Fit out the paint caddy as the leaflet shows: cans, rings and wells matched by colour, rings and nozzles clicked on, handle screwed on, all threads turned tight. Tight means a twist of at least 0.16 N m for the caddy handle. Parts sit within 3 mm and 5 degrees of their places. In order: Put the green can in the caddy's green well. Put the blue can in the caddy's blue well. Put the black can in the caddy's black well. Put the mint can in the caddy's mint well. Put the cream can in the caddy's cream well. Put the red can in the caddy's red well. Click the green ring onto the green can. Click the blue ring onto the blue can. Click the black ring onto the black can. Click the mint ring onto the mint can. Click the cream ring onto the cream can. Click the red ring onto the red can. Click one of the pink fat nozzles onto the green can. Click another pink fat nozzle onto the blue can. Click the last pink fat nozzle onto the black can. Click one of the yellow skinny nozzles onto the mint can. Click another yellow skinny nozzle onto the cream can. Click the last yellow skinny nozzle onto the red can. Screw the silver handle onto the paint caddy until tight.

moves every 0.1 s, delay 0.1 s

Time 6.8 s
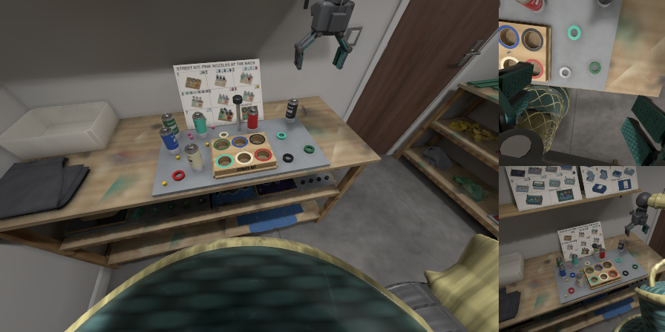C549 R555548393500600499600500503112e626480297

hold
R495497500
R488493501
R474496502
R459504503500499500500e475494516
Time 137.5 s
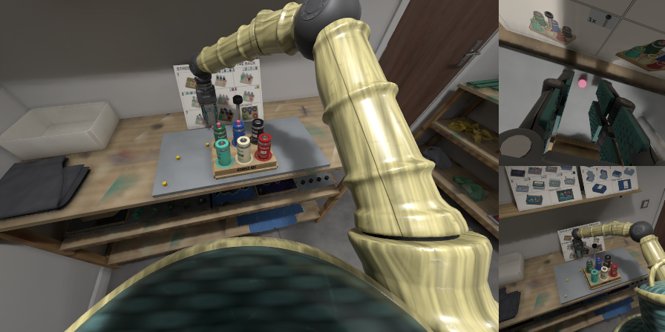C549 R455619428500600499598500521031e538518354

Re500501501
R500500499
hold
R500501500
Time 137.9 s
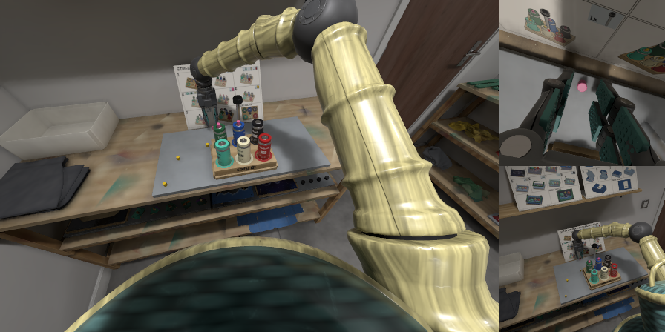C549 R455621428500600500598500521031e538518354

R500506500
R500511499
R501514499
R501514499
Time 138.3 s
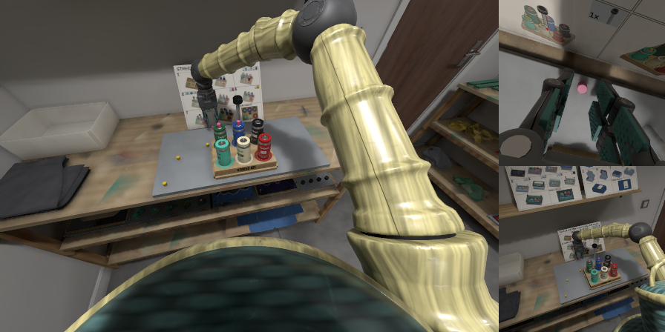C549 R455624428500600500598500521031e538520355

R500512499
R500509500
R500504500
hold
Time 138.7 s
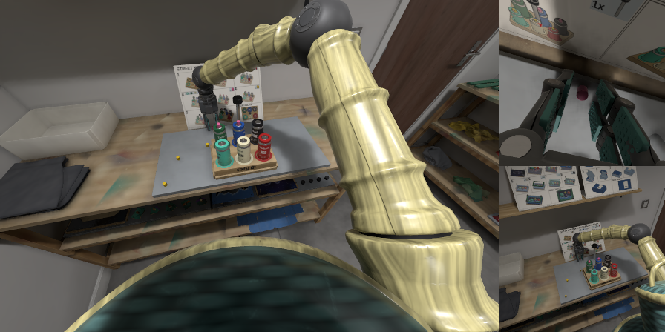C549 R455629428500600500598500521031e537522356

R500499500500500500468
hold
hold
hold
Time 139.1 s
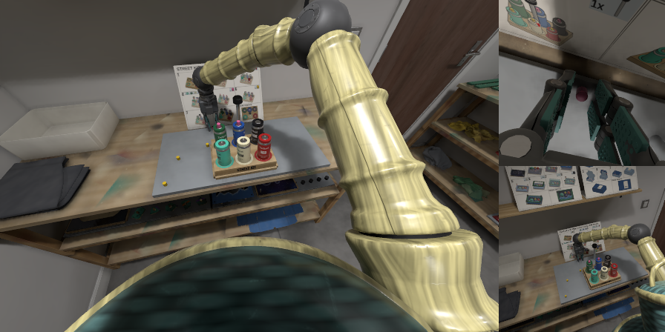C549 R455629428500600500598500521010e537522356

hold
hold
hold
hold
R500490499
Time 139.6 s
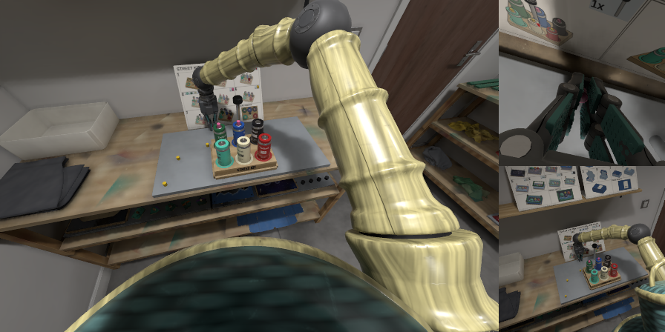C549 R455629428500600500598500521008e537522356

R502479497e506489496
R508468490e514478492
R515463482e521469487
R521461476e527464484
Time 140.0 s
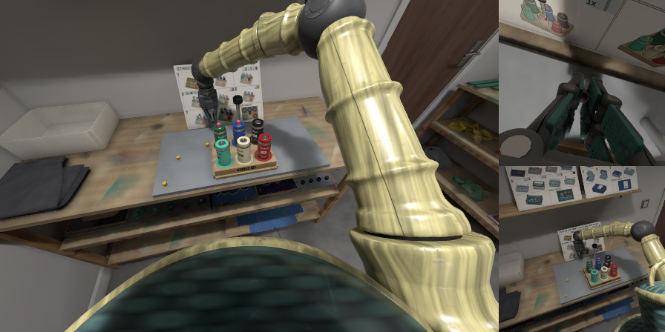C549 R459616424500600501598500521008e543512352

R524463472e530464482
R526466471e531465480
R529468471e533468479
R533469473e536471478
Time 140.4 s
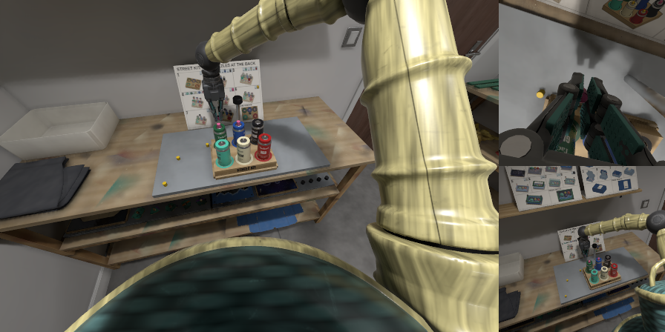C549 R470602412499600501598500521008e557496343

R537471476e537475478
R541475480e539479479
R545479485e541483480
R548482490e541488482
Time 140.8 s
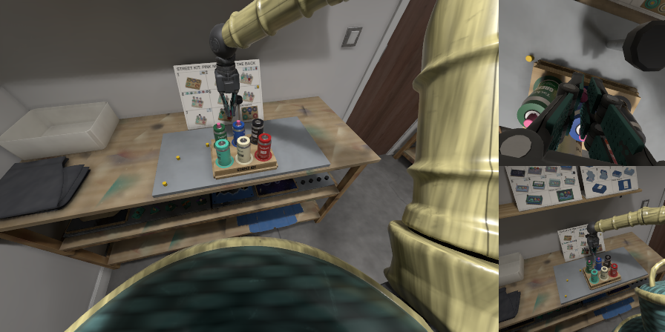C549 R487590403499600501598500521008e574486333

R548486494e540493483
R543491496e535496486
R536496497e528498489
R524502498e518500494
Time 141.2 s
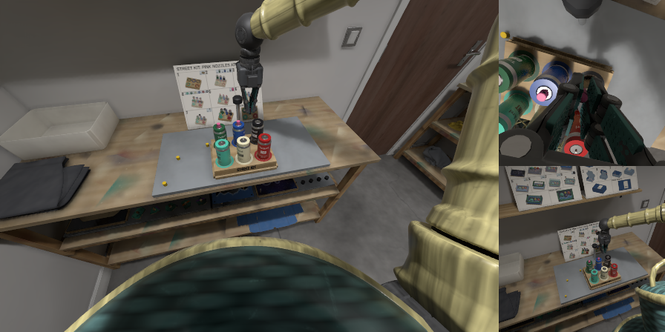C549 R506586401499600500598501521008e589484327

R513507499e508502499
R505506500e502502501
Re500501501
hold
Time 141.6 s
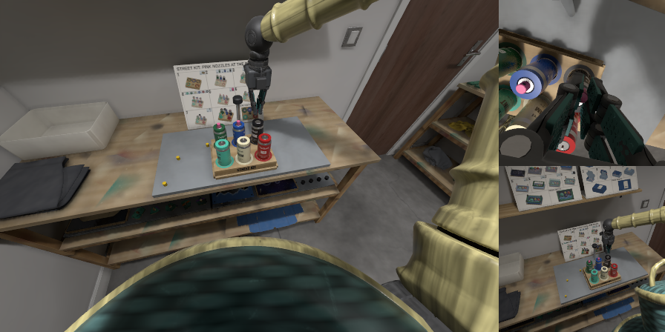C549 R509588400500600500598500521008e592485326

hold
R501503493
R503505486
R503505485
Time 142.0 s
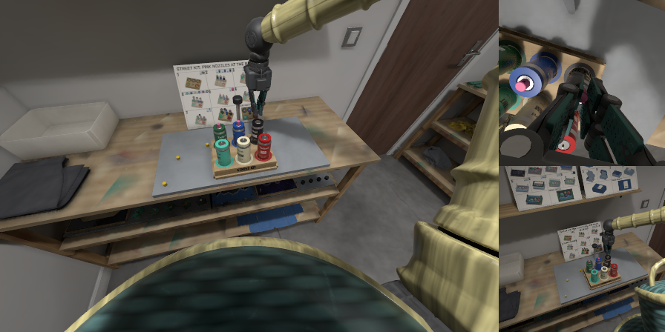C549 R510589398500600500598500521008e593484325

R502504488
R501505494
R500505497
R500506499
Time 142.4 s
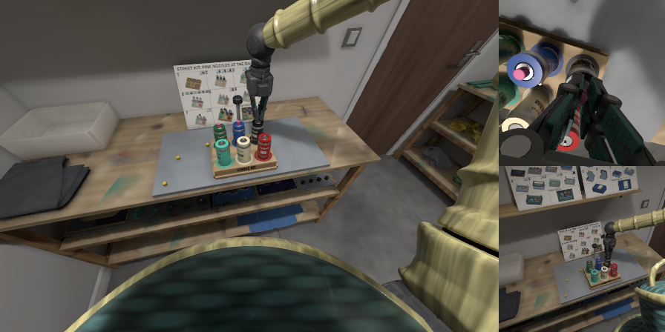C549 R511591394500600500598500521008e594483324

R500506500e501503503
R500506500e501504504
R500507500e500503503
R499509499e498503503
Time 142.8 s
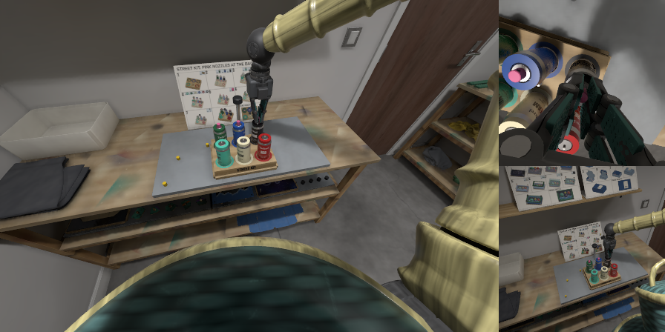C549 R511594394500600500598500521008e594484325

R499512499e498503504
R500511500e499503504
Re500503503
hold
hold
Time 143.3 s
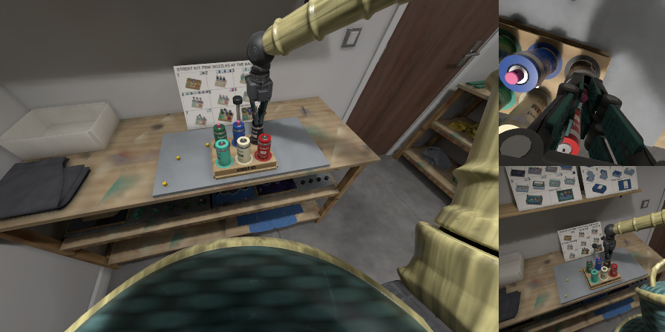C549 R511595395500600500598500521008e594484326

R500504499
R500501499
R500499499
R499497499
R499496500
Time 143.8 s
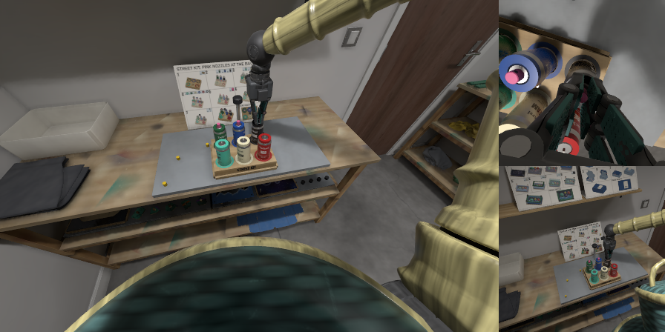C549 R511594394500600500598500521008e594484325

hold
hold
hold
R500501500
R500503499500500500517
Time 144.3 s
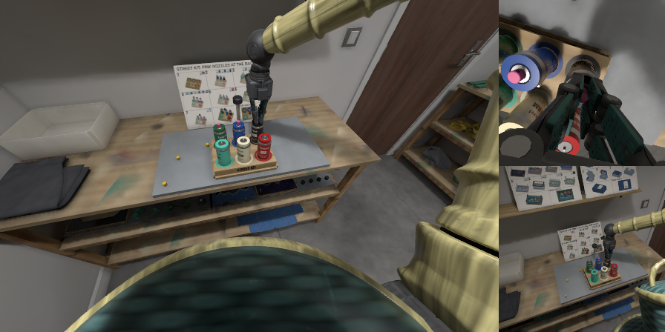C549 R510594394500600500598500521008e593484325

hold
R500500500
hold
hold
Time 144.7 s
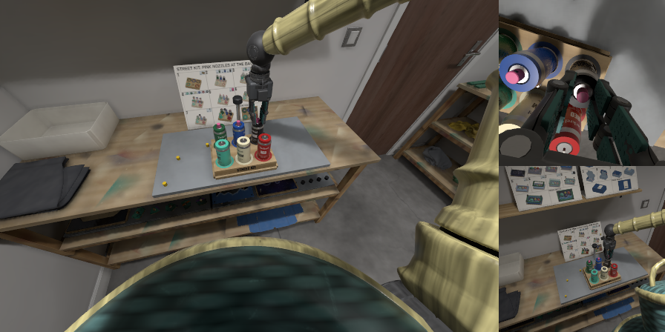C549 R511595394500600500598500521025e593484325

hold
R498489499
R494479496e500493493
R481475488e492490492
R466479480500501500507e481487493
